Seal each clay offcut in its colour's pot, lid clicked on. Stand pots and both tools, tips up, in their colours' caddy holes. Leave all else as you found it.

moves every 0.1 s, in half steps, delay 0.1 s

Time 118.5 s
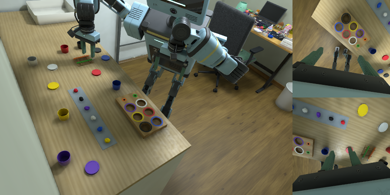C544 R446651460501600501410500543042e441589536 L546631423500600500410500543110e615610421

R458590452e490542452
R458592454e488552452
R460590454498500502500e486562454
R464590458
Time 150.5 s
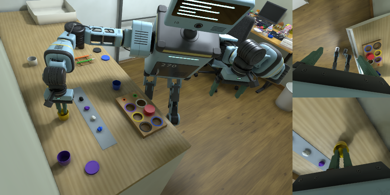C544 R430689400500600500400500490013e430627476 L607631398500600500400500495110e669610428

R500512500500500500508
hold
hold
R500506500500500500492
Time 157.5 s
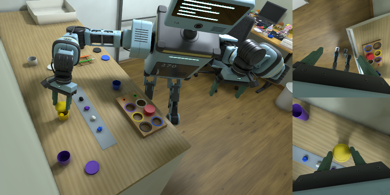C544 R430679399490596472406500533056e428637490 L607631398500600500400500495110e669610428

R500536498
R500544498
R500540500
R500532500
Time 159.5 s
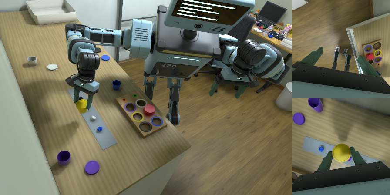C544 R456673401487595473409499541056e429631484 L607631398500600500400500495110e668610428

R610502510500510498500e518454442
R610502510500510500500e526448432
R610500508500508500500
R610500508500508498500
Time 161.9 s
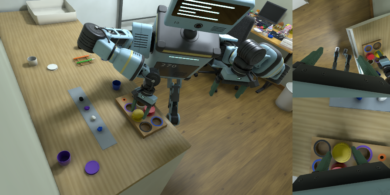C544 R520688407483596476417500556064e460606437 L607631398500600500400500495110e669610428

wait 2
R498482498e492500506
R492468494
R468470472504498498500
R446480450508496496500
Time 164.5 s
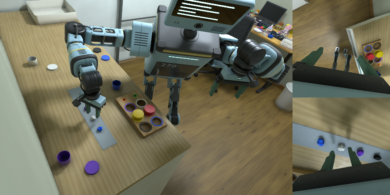C544 R465690401500600500409500542042e432624470 L607631398500600500400500495110e669610428

R500534500e500510496
R500522500e500512496
R500510500
hold
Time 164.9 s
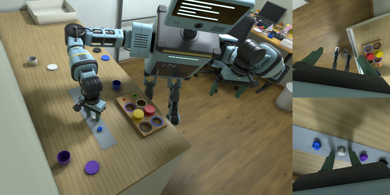C544 R465697401500600500409500542042e433626469 L607631398500600500400500495110e669610428

hold
R500500500500498500469
hold
R500500500500500500500
hold
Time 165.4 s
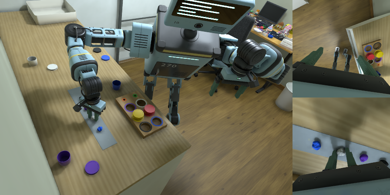C544 R465697402500600500409500541021e433626469 L607631398500600500400500495110e669610428

hold
hold
R500502500500500500494
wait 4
R498480500
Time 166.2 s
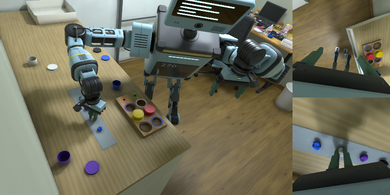C544 R465697401500600500409500541014e433626469 L607631398500600500400500495110e669610428

R494456504
R478436520
R456430538500502500500
R436446554
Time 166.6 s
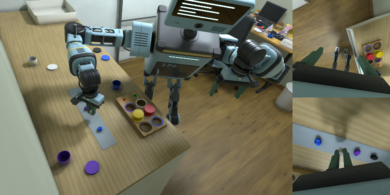C544 R460685406500600499409500542013e430627477 L607631398500600500400500495110e669610428

R422468566502502500500
R414486572
R412496574502502500500
R414500574
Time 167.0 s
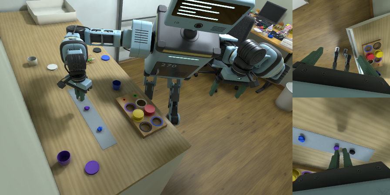C544 R443680420501600499410501543013e428640494 L607631398500600500400500495110e669610428

R414502574502504502500e508554570
R412502574e510536566
R412502574502502500507e510516566
R412502574500502500500e510496566
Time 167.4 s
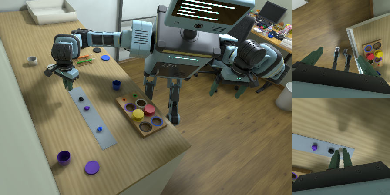C544 R427680434501600500410501544013e429648505 L607631398500600500400500495110e669610428

R414502572e510484562
R414500572500502502500e510472558
R414500572e510472550
R414500572500502502500
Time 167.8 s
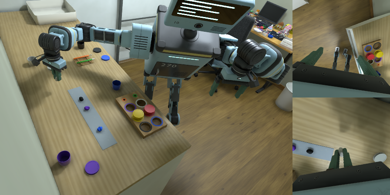C544 R408680450501600500411501545013e432646519 L607631398500600500400500495110e669610428

R414500572500504500500
R414500572
R416500570502502502500
R416502572502502502500
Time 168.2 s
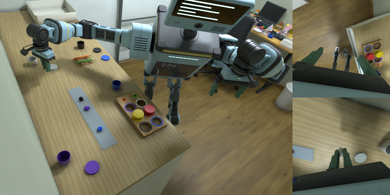C544 R389680466501600499412501547013e433644525 L607631398500600500400500495110e669610428

R416502572
R414502570500502500500e496482490
R414500570e490476478
R420500564502502502500e488474468
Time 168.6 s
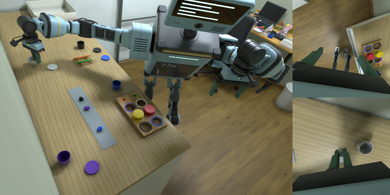C544 R368680484501600499412501548013e432641523 L607631398500600500400500495110e669611428

R428500558e486480456
R446502542
R466502526
R484500512
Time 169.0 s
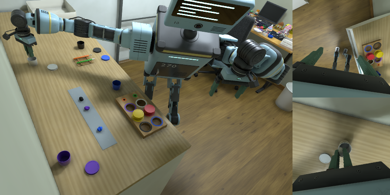C544 R357680493501600500413501549013e430638516 L607631398500600500400500495110e669611428

R494500502
hold
hold
R502512504
R504526508
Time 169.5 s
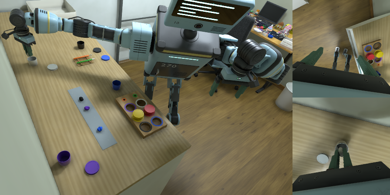C544 R356680494500600501413500549012e429637514 L607631398500600500400500495110e669610428

R504534508
R502536504498500500500
R500530500
R500522500500500500510
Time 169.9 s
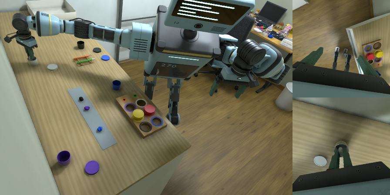C544 R357687496500600500413500549012e430640516 L607631398500600500400500495110e669610428

R500510500500500500508
hold
hold
R500502500500500500492
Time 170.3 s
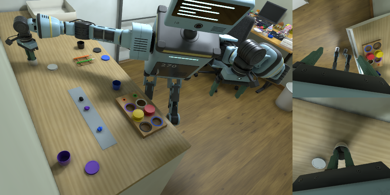C544 R357690496500600500413500549019e430641517 L607631398500600500400500495110e669610428

hold
R500500500500500500503
hold
hold
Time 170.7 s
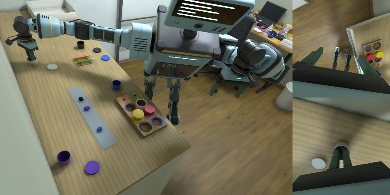C544 R357690496500600500413500549014e430641517 L607631398500600500400500495110e669610428

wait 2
R502478500
R508458498498498500500
R528458496492488502500
R548468494484476502500
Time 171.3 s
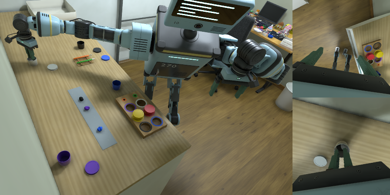C544 R358684495500600499412500547014e431641521 L607631398500600500400500495110e669610428

R560480496480470502500
R562492494478470504540
R562500492478470506540e538526570
R562504490478468506540e546520570
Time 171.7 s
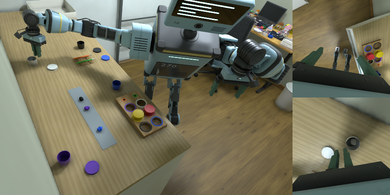C544 R369681494498599486405503530022e437646533 L607631398500600500400500495110e669610428

R566510492480472506536
R562518492484478506500
R544526494490486504500
R524528496
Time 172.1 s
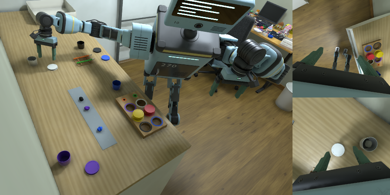C544 R382682492497596472401500510072e446652546 L607631398500600500400500495110e669610428

R508516498
R504506500
hold
hold
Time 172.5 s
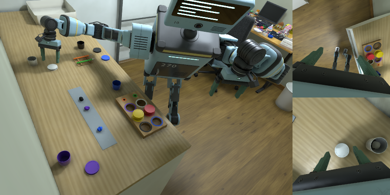C544 R386686492497596471400500508072e449656548 L607631398500600500400500495110e669610428

R498514500
R498528498
R500540500
R500544500
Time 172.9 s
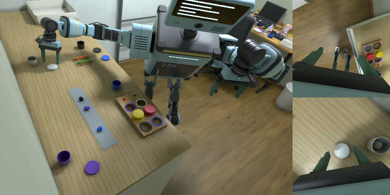C544 R386689492498595470400500508072e449657548 L607631398500600500400500495110e669610428

R500536500
R500522500
R500510500
hold
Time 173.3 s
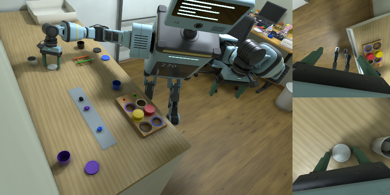C544 R386697492498596470400500508072e451660548 L607631398500600500400500495110e669610428

R500500500
R500500500500500500472
hold
hold
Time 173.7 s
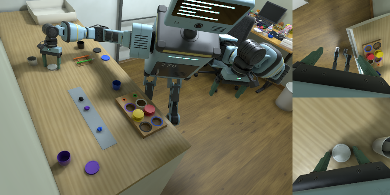C544 R386697492498596470400500508057e451660548 L607631398500600500400500495110e669610428

hold
hold
hold
R500480500
R496458500500504500500
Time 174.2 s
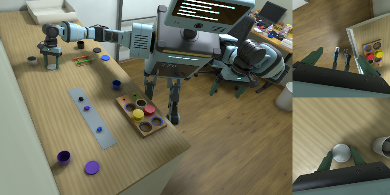C544 R386697492498596470400500508056e451660548 L607631398500600500400500495110e669610428

R478436502500514500500
R456428506502524498500
R430438508502530498500
R410456508500532500500
